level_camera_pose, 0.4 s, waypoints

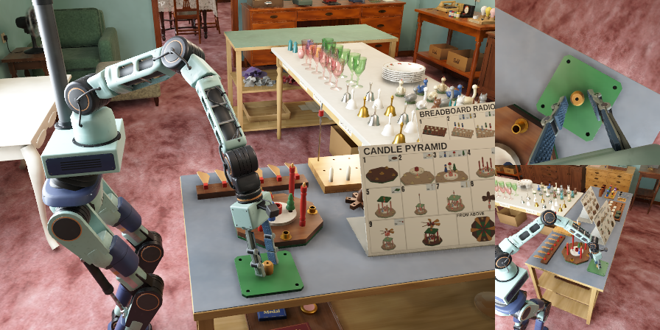R 33 758 941, 21 97 -15, -58 0 -81, 49. Base. Camera 794, -1 45 89, 100 2 0
R508689485521597485442500419049 B500500500

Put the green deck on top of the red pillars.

R508689485521597485443500418020 B500501500
